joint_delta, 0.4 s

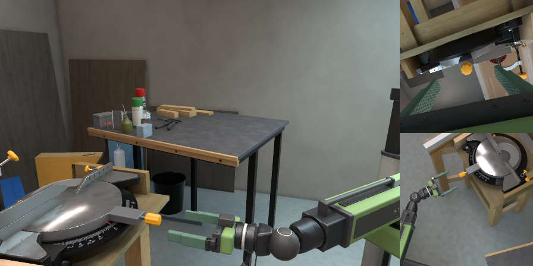R joints -2 53 -90 -47 96, 803 -165 871, 70 -71 0, 71 70 10, 110. Torso joints 371. Camera 1075 442 1300, -45 -85 -26, -88 47 1

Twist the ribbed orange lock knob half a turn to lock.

done
